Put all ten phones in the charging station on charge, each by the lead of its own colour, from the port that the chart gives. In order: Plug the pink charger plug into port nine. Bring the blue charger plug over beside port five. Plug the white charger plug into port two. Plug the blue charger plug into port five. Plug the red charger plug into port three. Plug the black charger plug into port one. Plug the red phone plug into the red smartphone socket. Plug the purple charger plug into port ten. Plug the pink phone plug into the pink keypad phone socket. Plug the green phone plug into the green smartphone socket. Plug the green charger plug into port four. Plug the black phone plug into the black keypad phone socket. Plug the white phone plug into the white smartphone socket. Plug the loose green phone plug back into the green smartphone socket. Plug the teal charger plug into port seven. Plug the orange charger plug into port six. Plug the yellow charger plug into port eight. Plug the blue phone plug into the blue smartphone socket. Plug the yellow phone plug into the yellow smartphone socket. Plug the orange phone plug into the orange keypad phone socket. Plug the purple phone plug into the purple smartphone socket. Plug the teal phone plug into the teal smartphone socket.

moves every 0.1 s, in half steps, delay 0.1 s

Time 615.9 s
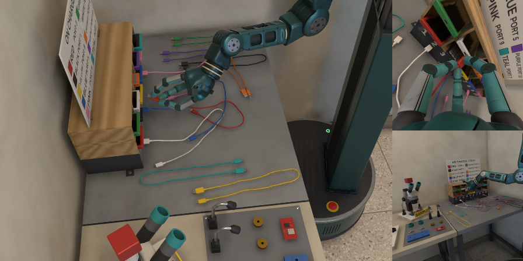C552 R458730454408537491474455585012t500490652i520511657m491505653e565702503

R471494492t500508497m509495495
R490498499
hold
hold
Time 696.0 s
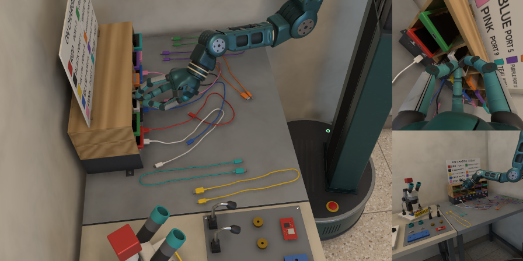C552 R451727453409539491472454584013t500492653i522512657m491505655e559701501

R504484499
R506484500t500500499
R506484502t500498499
R504484501t500497498m506497497
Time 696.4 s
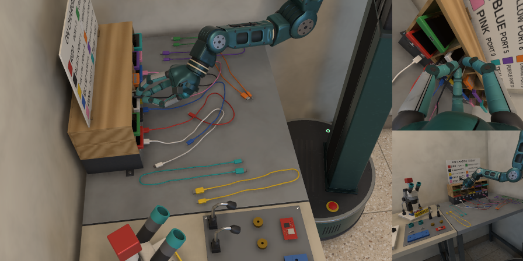C552 R452723453409540491472454584010t500491653i518510656m491505655e560701501

R502488501
Rt500501499
Rt500502500m502499499
Rt500502501m503498499
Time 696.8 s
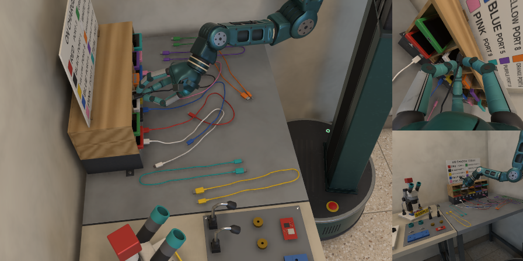C552 R453722453409540491472454584007t500491651i518510656m495503653e560701501

Ri502501500
Rt500501501i492495498
Rm502499499
hold
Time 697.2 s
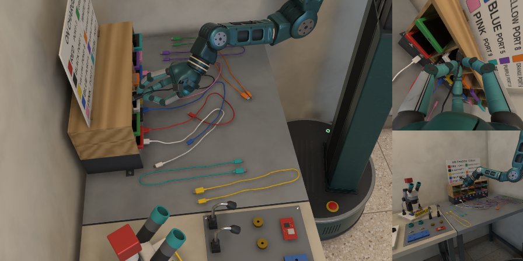C552 R453722453409540491472454584003t500491653i514508655m497502653e560701501

Ri491495497
Rt500502498i490494495
Rt500502499
Rt500503498
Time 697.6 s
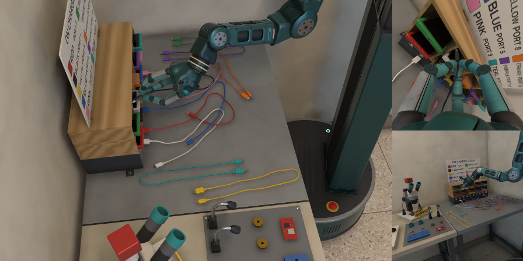C552 R453722453409540491472454584000t500489653i508505653m496502653e560701501

Rt500506497
Rt500508496
Rt500510495
Rt500512495
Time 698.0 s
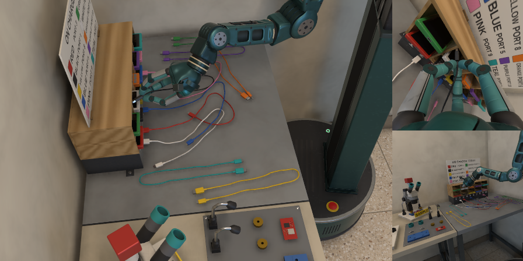C552 R453722453409540491472454584000t500490653i509505653m496502653e560701501

Rt500514494
hold
Rt500501499
hold
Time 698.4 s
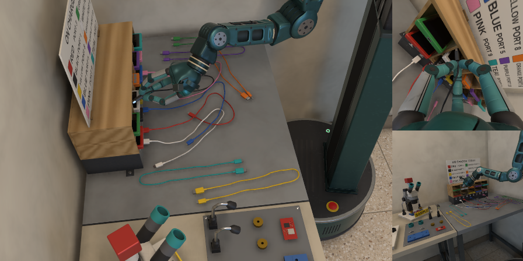C552 R453722453409540491472454584000t500491653i509505653m495503653e560701501

hold
Rt500504498
Rt500506497
Rt500508496
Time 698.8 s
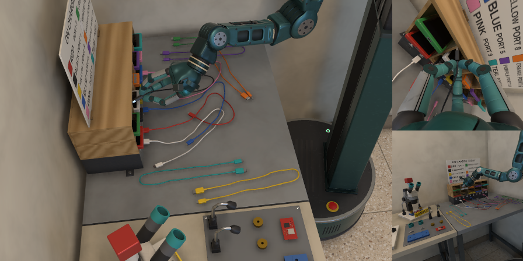C552 R453722453409540491472454584001t500490653i509505653m495503653e560701501

Rt500510495
Rt500511494
Rt500512494
Rt500513494
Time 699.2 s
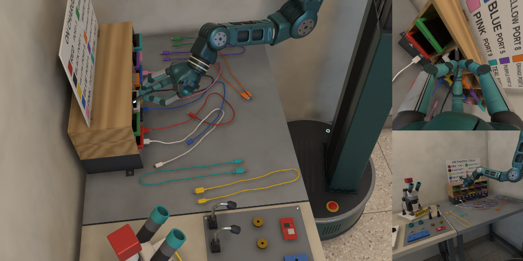C552 R453722453409540491472454584000t500491653i509505653m495503653e560701501

hold
Rt500513494
Rt500507496
Rt500502498
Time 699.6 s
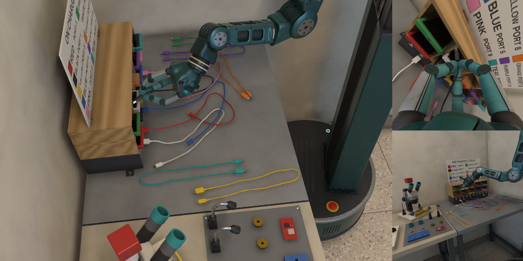C552 R453722453409540491472454584000t500491653i509505653m495503653e560701501

Rt500501499
hold
Rt500504498
Rt500506497
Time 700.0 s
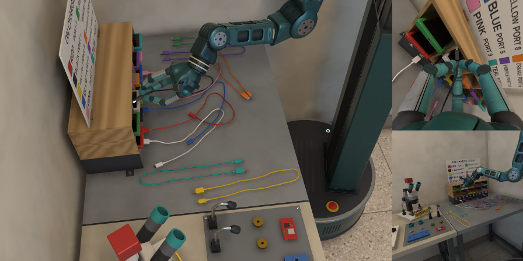C552 R453722453409540491472454584001t500490653i509505653m495503653e560701501

Rt500508496
Rt500510496
Rt500511495
hold
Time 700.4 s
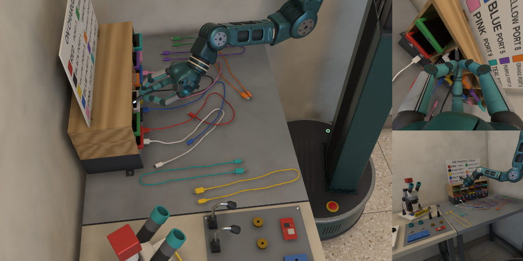C552 R453722453409540491472454584000t500491653i509505653m495503653e560701501

hold
hold
Rt500501499
hold
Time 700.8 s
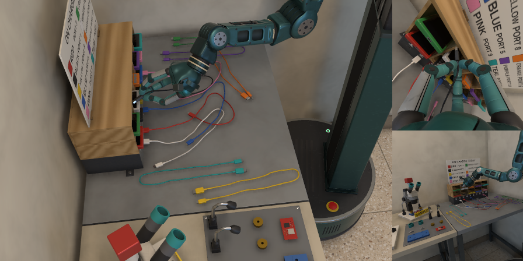C552 R453722453409540491472454584000t500491653i509505653m495503653e560701501

Rt500502498
Rt500505497
Rt500507497
Rt500508497
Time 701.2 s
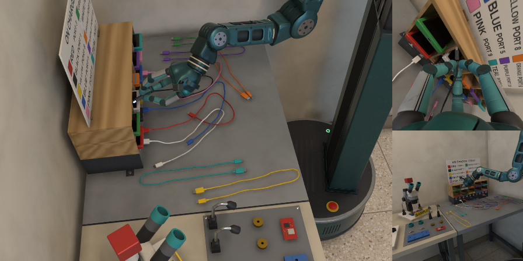C552 R453722453409540491472454584001t500490653i509505653m495503653e560701501

Rt500510496
Rt500511496
R510502501
R537506502t500511495
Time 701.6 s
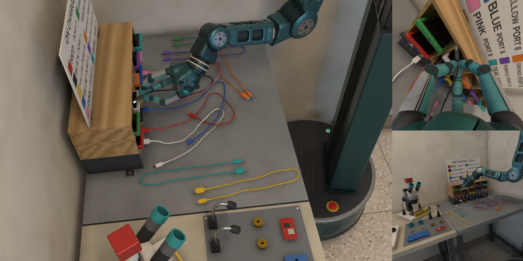C552 R453722454409540491472454584000t500492653i509505653m495503654e560701501

R562512503501500496500t500510494
R576516505504500493500t500505497
R576520503505502491500t500502499
R574528502503504488500t500502498
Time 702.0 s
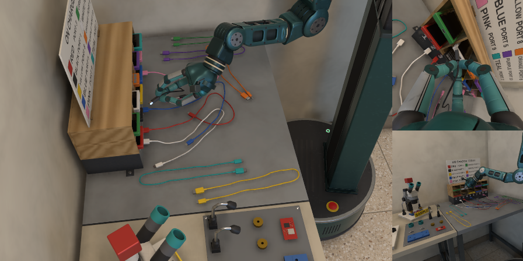C552 R468726454410544492470454584001t500491653i509505653m495503654e571703505

R571530499506506487500t500503497
R571532497508506486500t500505496
R571532497509506484500t500506496
R571534497509508484500t500508496
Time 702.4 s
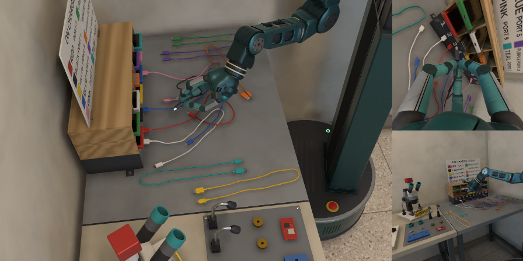C552 R483732454415553499469453583000t500490652i508505653m495503653e578703510

R572534495511508484500t500509496
R571536493512506487500t500510497
R569538490512504487500t500509498
R568538488513504489500t500506499
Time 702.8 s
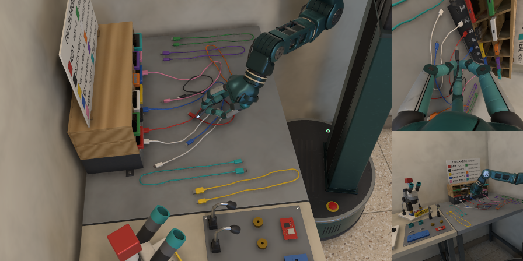C552 R499740453421561507468449580000t500492653i509505653m494503654e581703513

R566538486515502492500t500502499
R568538482515500492500t500501499
R566538479517498492500t500501499
R565540475516494494500t500501499
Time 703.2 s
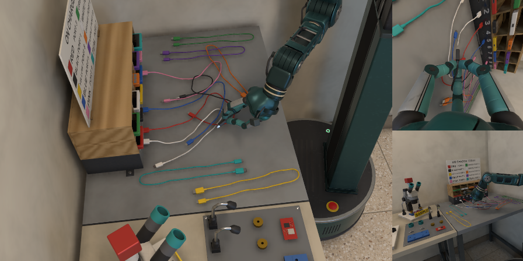C552 R515749449425564516465441573001t500490654i508505653m494503654e580703513

R562540472516492496500
R558538473513492497500
R538530475511496499500
R494518477507506498500
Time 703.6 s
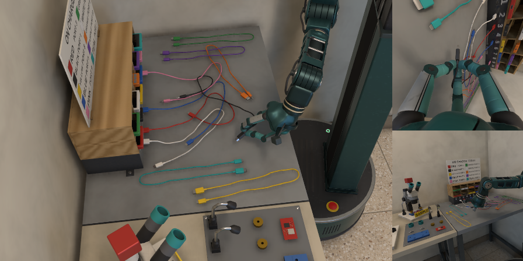C552 R525756444424563518462435566001t500490653i508505653m494503654e578703509

R454508479505514497500
R431506479503518497500
R425506477503520497500
R426504475505522497500
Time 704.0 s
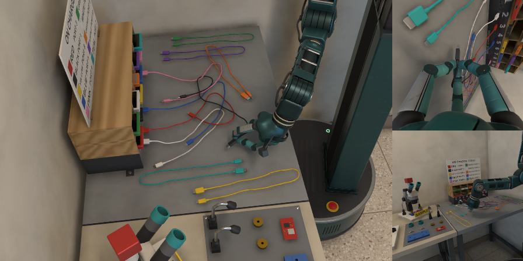C552 R512758440429563529469434568000t500490653i508504653m494503654e573702496

R430504476505520497500
R435504480504518499500
R443504482502516499500
R456502486502512499500
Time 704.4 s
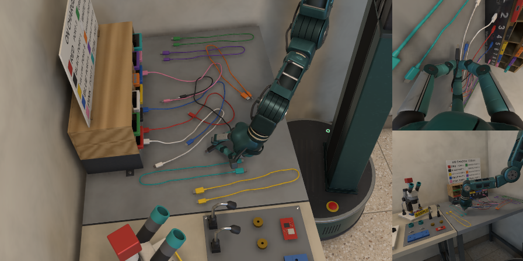C552 R497759435435563542479431569000t500490653i507504653m494503654e563697481

R473502492501508498500
R488500497
R498500499500500500500
hold
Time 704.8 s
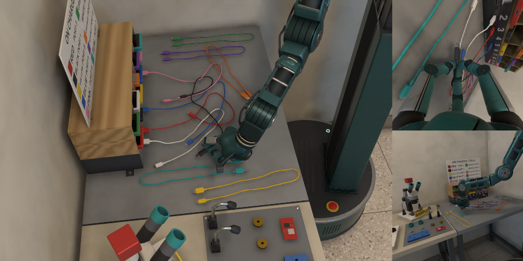C552 R495759435436563544480431570000t500490653i507504653m494503654e560695477

hold
hold
hold
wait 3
R507502498501514496500
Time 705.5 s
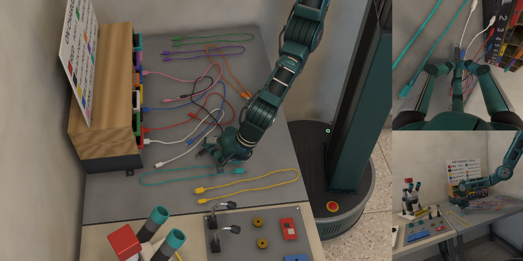C552 R495759435436563544480431569000t500490653i507504653m494503654e560695477

R515506498503528490500
R518506497503534488500
R519508499502534486500
R521508500502534486500
